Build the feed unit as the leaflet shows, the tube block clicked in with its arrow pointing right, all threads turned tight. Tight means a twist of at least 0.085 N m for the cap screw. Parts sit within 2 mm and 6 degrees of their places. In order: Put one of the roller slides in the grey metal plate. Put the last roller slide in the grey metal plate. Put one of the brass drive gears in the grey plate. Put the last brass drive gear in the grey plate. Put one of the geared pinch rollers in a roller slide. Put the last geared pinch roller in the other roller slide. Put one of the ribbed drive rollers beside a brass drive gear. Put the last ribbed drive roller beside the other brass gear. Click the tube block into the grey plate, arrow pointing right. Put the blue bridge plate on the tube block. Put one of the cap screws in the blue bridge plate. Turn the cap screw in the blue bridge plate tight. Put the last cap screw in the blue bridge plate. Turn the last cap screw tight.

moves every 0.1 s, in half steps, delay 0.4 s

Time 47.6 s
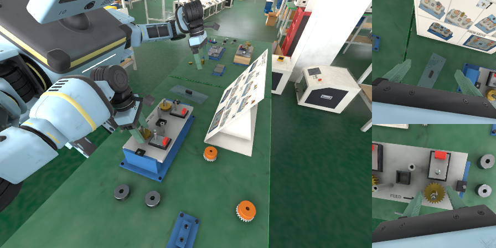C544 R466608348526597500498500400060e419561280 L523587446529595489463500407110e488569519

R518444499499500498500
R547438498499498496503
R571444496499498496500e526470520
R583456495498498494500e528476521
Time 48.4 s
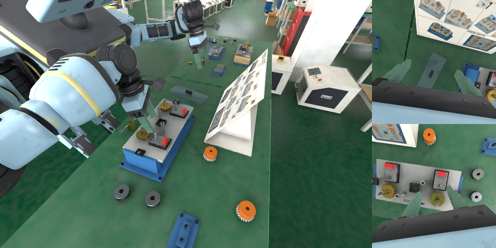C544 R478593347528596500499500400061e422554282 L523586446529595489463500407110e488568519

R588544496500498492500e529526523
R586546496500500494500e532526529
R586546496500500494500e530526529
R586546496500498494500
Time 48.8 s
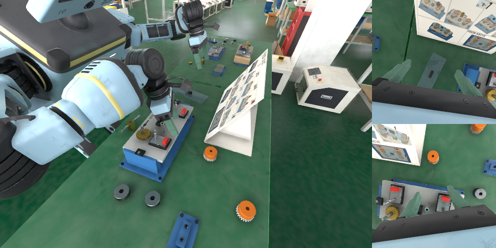C544 R497596346532595500501500400065e429555287 L523586446529595489463500407110e488568519

R573540495500498494500
R553530496
R534522497499500496500
R515514500
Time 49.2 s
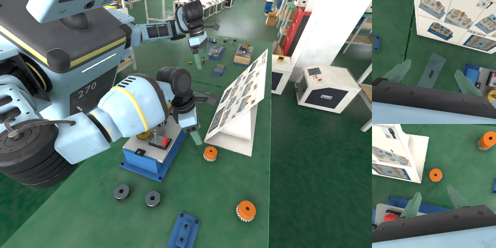C544 R516606344536593501502500400065e437561294 L523587446529595489463500407110e488569519

R502508501
R500506500
hold
hold
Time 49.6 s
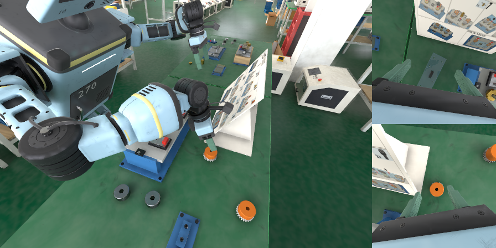C544 R526612343539592501502500400065e442565300 L523587446529595489463500407110e488568519

hold
R501524498502504499500
R503546495502506499500
R502554493500506500500
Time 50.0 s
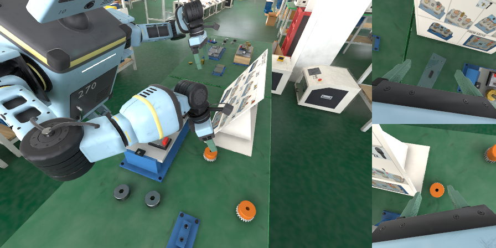C544 R526613344539592501502500400065e442565300 L523587446529595489463500407110e488568519

R503548495
R502540499500502500500
R500530500500502500500
R500522500
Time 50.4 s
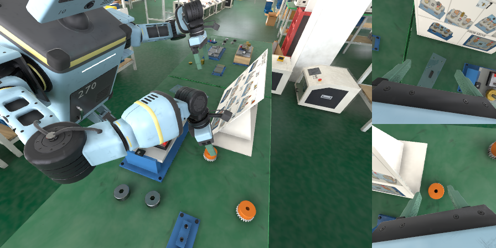C544 R527620343539592500499500400065e442568300 L523587446529595489463500407110e488568519

R500516500
hold
hold
R500500500500500500466
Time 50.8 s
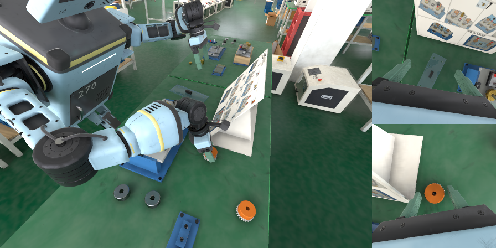C544 R527628342539592499498500400065e442573301 L523587446529595489463500407110e488568519

hold
hold
hold
hold
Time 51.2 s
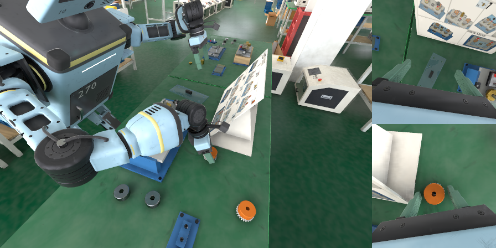C544 R527629342539592499498500400065e442574301 L523587446529595489463500407110e488568519

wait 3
R490470511500498500500
R477438525500494500500
R465424540500490500500e495456489
R455424551501486502500
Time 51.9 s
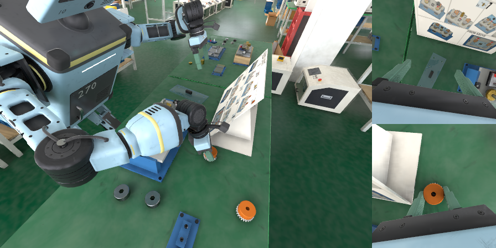C544 R527629342539592499498500400046e442574301 L523587446529595489463500407110e488568519

R452422554499486502500
R451422556498486501500
R451424556500486500500
R451424556501486502500
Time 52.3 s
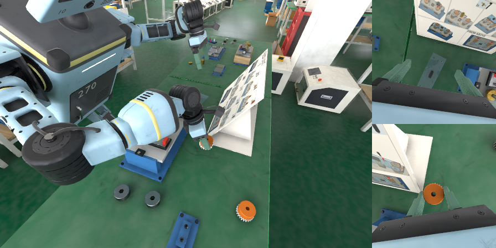C544 R521616349539592501503500400046e441568300 L523587446529595489463500407110e488568519

R453424556501486502500
R449428559500486500500
R444460564500486500500
R440492572500484500500e514486523
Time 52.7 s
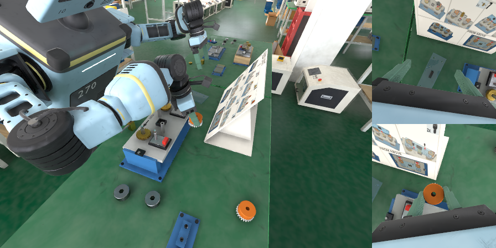C544 R511599361539592505514500401046e441559300 L523587446529595489463500407110e488568519

R451512558501488502500e511492518
R466518538501492502500e510504514
R484514519e506510507
R495512505e503508503
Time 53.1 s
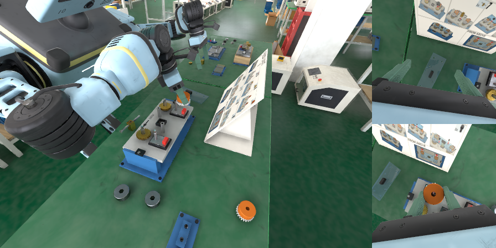C544 R499588376538592509524500403046e443552303 L523587446529595489463500407110e488568519

Re500502500
R500504500
hold
hold
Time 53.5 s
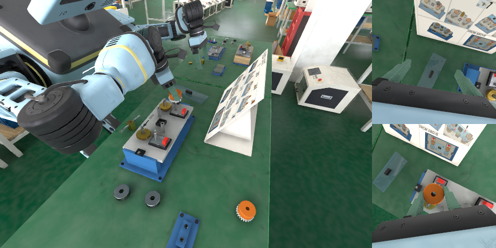C544 R493591383537592511529500404046e446552306 L523587446529595489463500407110e488569519

hold
R502502499499500498500
R502508499
R502512499499500498500
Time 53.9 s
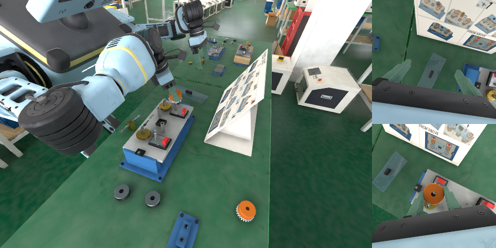C544 R493592383537592511529500404046e446553306 L523587446529595489463500407110e488568519

R501514498
R499516498
R500516500
R500516500
R500514500
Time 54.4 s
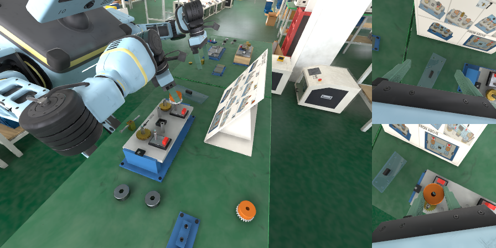C544 R494593383538592511529499404046e446553306 L523587446529595489463500407110e488568519

R500510500
R500508500
hold
hold
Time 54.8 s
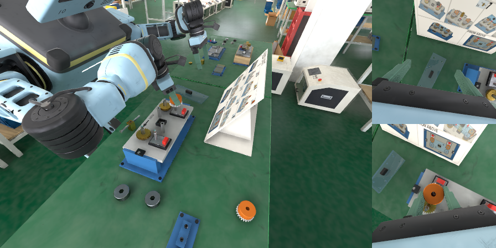C544 R494597383538592511529499404046e446556306 L523587446529595489463500407110e488568519

hold
R500514500
R500526500
R500524500
